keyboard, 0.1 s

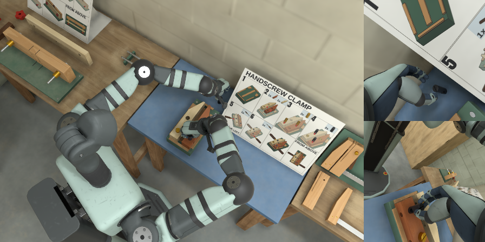R 34 1245 490, 3 100 9, -97 1 23, 12, tips 13 26 104, 20 51 105, 5 51 105, -8 35 49. L 173 1285 701, 0 100 0, -62 0 -78, 38, tips 13 -14 104, 20 -64 105, 6 -65 106, -8 -34 55. Base. Camera 2215, 0 91 41, 100 0 0

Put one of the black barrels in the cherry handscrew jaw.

R> d1 f1 w1 k1 j1 x12 L> x1
